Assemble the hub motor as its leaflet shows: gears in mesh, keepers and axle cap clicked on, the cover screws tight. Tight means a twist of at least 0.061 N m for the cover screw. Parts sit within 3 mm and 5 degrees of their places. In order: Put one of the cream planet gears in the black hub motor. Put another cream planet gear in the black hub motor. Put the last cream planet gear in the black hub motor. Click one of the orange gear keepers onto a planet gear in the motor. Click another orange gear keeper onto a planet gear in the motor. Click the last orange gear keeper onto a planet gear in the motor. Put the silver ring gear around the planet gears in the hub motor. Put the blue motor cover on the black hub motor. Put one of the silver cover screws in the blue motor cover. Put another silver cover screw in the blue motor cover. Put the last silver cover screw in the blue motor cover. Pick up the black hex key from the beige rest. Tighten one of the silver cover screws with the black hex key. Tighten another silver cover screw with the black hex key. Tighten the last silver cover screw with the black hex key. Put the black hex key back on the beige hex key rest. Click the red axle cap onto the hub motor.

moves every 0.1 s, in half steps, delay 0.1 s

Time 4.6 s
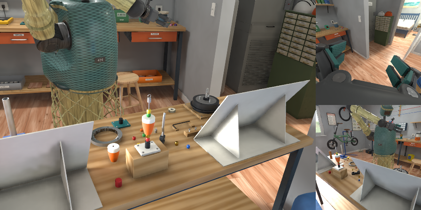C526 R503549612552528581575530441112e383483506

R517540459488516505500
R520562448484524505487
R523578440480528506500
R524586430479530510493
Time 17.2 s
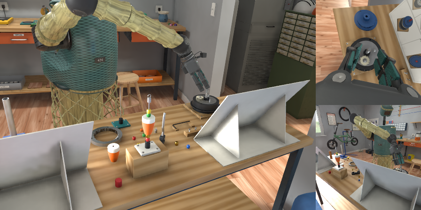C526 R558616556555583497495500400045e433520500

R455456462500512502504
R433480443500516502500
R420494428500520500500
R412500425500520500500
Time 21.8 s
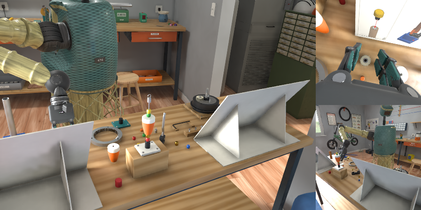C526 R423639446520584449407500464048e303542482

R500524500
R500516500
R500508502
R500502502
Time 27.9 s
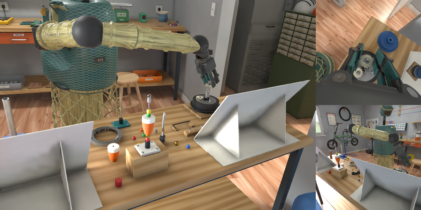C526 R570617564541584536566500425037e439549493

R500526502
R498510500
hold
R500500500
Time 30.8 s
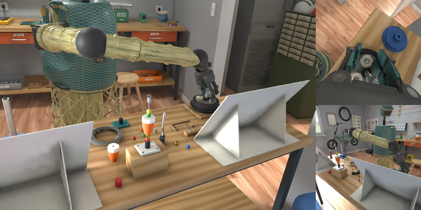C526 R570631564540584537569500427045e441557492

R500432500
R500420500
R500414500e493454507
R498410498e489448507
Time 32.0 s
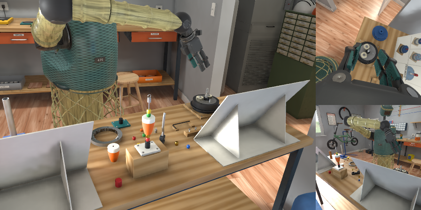C526 R552591552548583527550500413049e413525486

R398500436500536502500
R398500436500534502500
R398500434500536502500
R398500434500536502500
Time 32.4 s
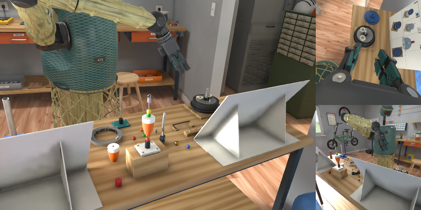C526 R526591537554583512522500402049e388513483

R398500436498536502500
R398502436498536502500
R398500436500536502505
R398500434500536502500
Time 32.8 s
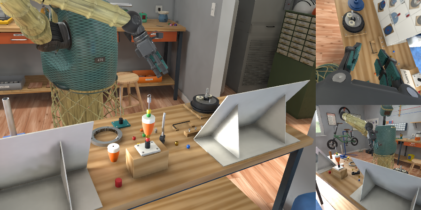C526 R505591525556583499497500400049e364506484

R396500434498536504500e396502506
R396500436498536504500
R398500434500536502500
R398500434500538502500
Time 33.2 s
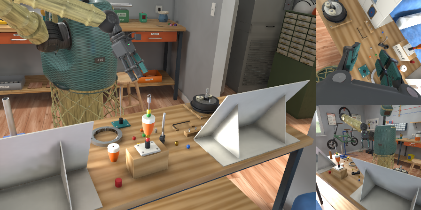C526 R479591510552583482467501406054e340507486

R398502434498538502500
R398500434498538502503
R396500434498536504503e403540518
R396500432498536504497
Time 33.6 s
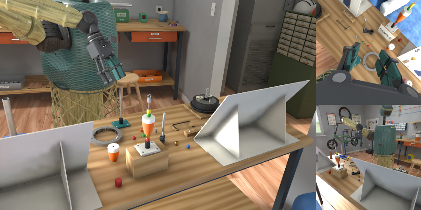C526 R456592496546583469442501418057e316512490

R396500434500538502500
R396498434500538502500
R396498434498538504500
R396500434498538504500
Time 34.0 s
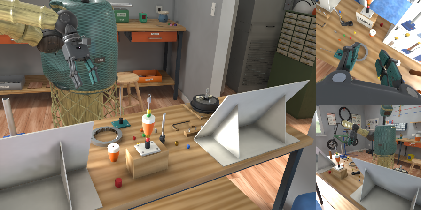C526 R433591482536584458422502437054e294525495

R398502434498538502500
R407510439498534502500
R420524448500530504505
R443544463500522504500
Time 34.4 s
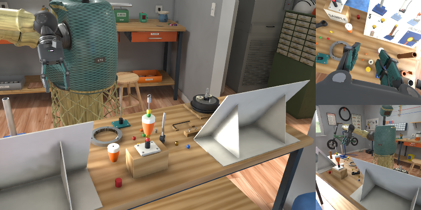C526 R411593469524584451409502460054e277541501

R464558477498514502497
R481568488498508502500
R491574493
R498576498
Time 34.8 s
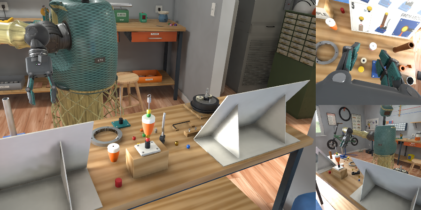C526 R401605464517584448404501470056e272552502

R500576502
R500574502e507518489
R502572500e511518487
R502568500e509508489
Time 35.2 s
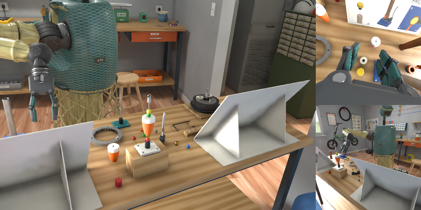C526 R401622464516584448404500471056e273555500

R500560502e509506491
R500544502
R500526502
R500512502
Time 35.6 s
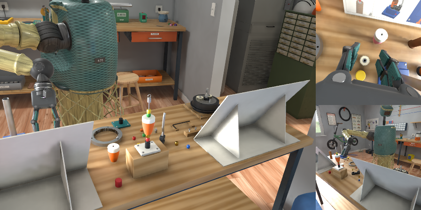C526 R401634464516584448404500471056e276557498

hold
hold
hold
hold
R502514500500498500494
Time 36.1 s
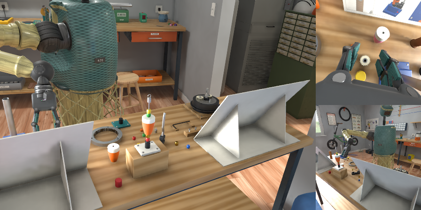C526 R401637464516584448404500471056e276557497

R502528500500496502492
R502536500500496502500
R502534502500496500500
R500524502
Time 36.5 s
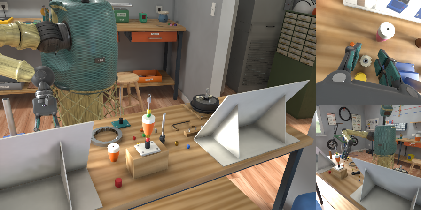C526 R401642463516584449405500469048e277557496

R500514502
R500506500
hold
hold
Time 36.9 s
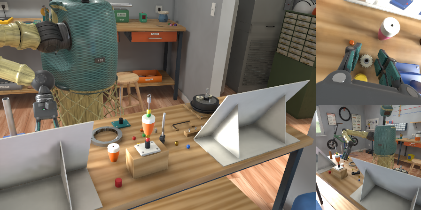C526 R401646463517584449405500468048e278558495

R500500502500500500460
R500500502500500500460
R500500502500500500460
R502498500
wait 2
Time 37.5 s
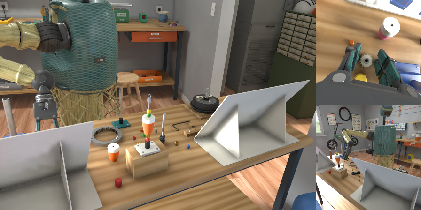C526 R401646463517584449405500468041e278558496

R500500502500500500490
R500500502500500500490
R500500500500500500490
R500500500
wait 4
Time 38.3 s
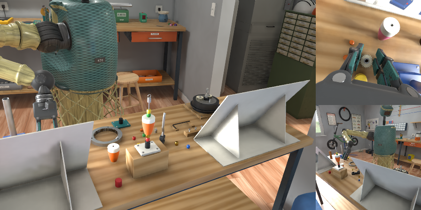C526 R401646464517584449405500468037e278558496

R500482502
R500462502
R500438500
R502420500
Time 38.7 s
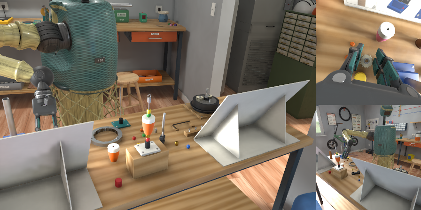C526 R401640464518584449405500468037e276558497

R502412500
R502412502
R504412502
R506412503
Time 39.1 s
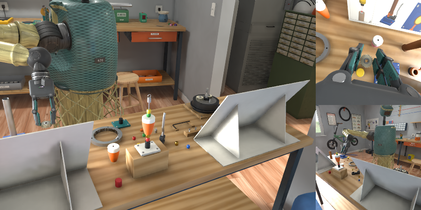C526 R401621464518584449405500468037e273557501

R521418510
R542428521498498500500
R569450534498496500500e568402474
R592470549500494500500e595392464
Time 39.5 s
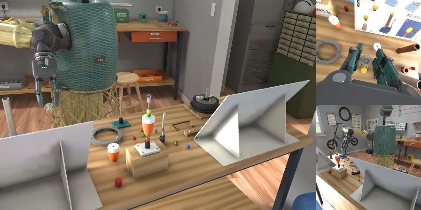C526 R406606466518584449406500467037e276546500

R603488554502492500500e613396463
R605498556502492500500e622408466
R609500555500490498500e630420469
R609500557500490498500e632430475
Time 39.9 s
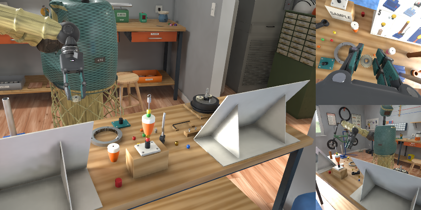C526 R430602478520584449407499462037e301523492

R609500557502492498500e633440481
R609500555502492498500e631452487
R607502555500490500500e632460491
R607502555500490498500
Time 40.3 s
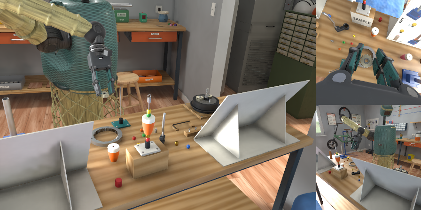C526 R454602490523584451410499457037e331508487

R607500555502492498500
R607500555502492498500
R607500555500492498500
R607498555500492498500
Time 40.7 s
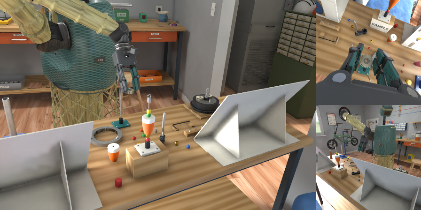C526 R475602500525584452412499452037e360501487

R607500555500492498500
R607500555500492498500
R607500555500492498500e606508521
R607500553502490500500e602512524
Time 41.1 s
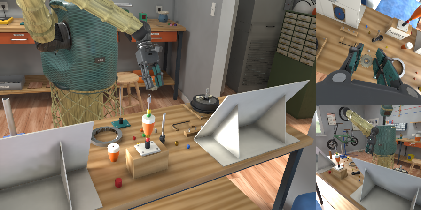C526 R501602514528584454415499447037e387499492

R609500553502490498500e599510530
R607498553500492498500e597514534
R607498553500492498500
R607500553500492498500
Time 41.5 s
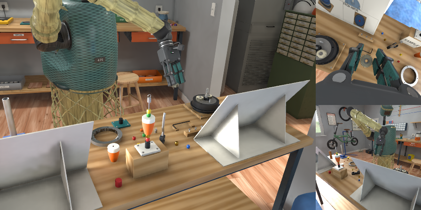C526 R525602525531584456419499442037e409501499

R607500553500492498500
R607498553500492498500
R607498553500492498500
R603504552500492496500
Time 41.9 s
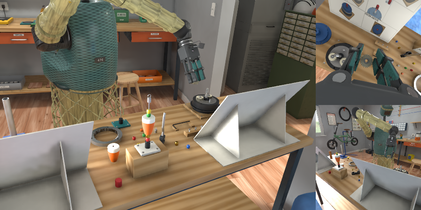C526 R549602537533585458422499438037e430506508

R590520543500492496500
R571536532
R548552520500496498500
R529562512
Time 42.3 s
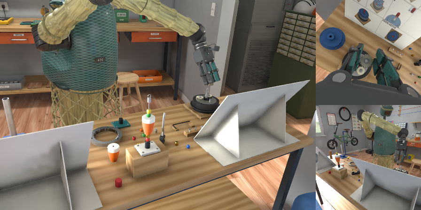C526 R567608546535584459425500434037e447514518

R512566503
R504560498
R500544498
R500526498
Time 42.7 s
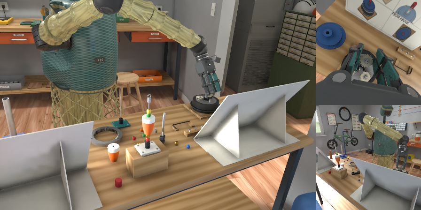C526 R570622547536584460425500434037e453521519

hold
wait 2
R500500500
hold
R500506500498504500500
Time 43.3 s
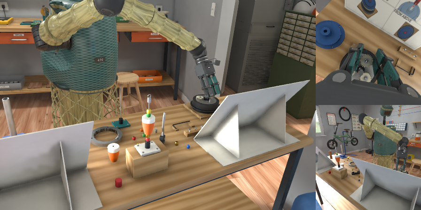C526 R570624547536584460425500434037e454523519

R498510500498508500500
R500512502
R500512502500502500500
R500512500
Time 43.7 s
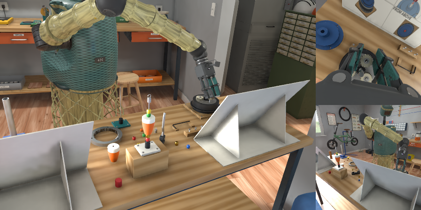C526 R570626547534584458423499436037e456524520

R500512498
R500512500
R500512500
R500512500
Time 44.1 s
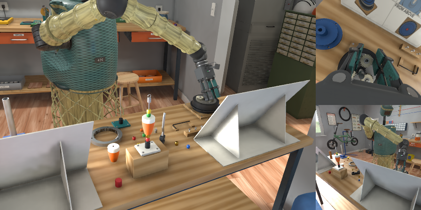C526 R570629547534584458423499437037e456525520

R500510500
R498506500
hold
hold
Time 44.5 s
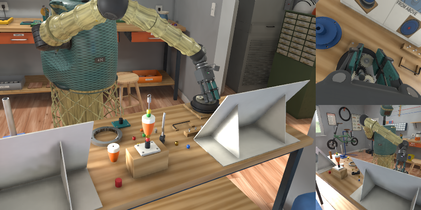C526 R570631547534584458423500437037e457526520

R500502500500500500514
R500502500500500500508
hold
R500500500
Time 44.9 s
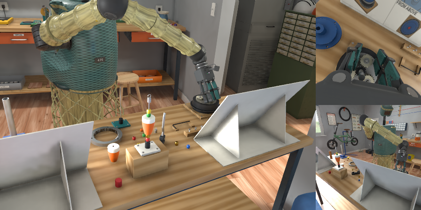C526 R570631547534584458423500437047e457527520

hold
R500500500
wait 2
R500484500
R500466500
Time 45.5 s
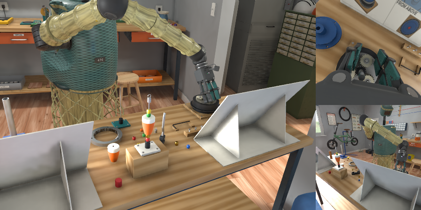C526 R569631547534584458423500437045e457526520

R500446500
R498434498
R485440491500502500500
R468454481500504500503
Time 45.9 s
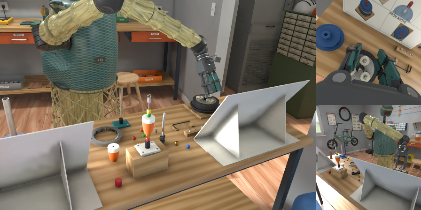C526 R569619547534584458423500437045e454521520

R441474461500506500500
R417492447500508500494
R404498436500510500500
R398500434500510502495
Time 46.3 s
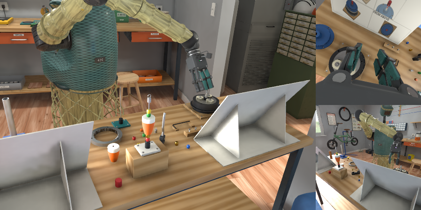C526 R557614539533584456420500440045e443514513

R398500434500510502500
R398500432500512502500
R396502430500512502500
R396500432500512502497
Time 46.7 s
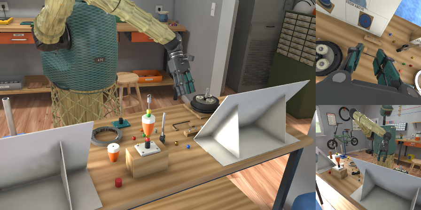C526 R534614525530584454416500446040e424508502

R396500432500512502507
R398500432500512502500
R398502432500512502500
R400504434500510500497
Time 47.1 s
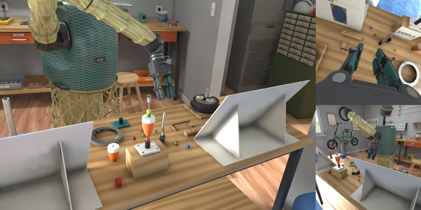C526 R508614509525584452411500454037e403505493

R413518443498510500500
R430538454498508502500
R455556470500506502500
R474568482500504502500
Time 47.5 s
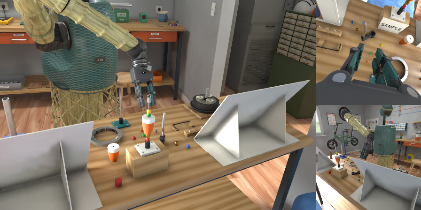C526 R491620498522584450409500460034e386506487

R487570491
R496562498
R498544500
R500528502
